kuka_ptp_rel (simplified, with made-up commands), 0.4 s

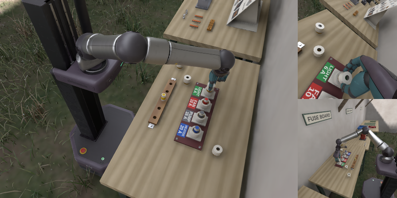R joints 26 60 57 73 -24 59 -66, 605 122 76, -1 -18 -98, 4 98 -18, 29, tips 14 25 124, 25 69 125, 6 69 124, -10 43 56, -22 42 51. Torso joints 655. Base. Camera 583 -614 848, -22 57 -79, 93 37 0

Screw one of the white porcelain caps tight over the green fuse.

PTP_REL {A1 -15.72, A2 -15.70, A3 -25.65, A4 11.78, A5 1.53, A6 -21.21, A7 51.19}
GRIP(13.9)
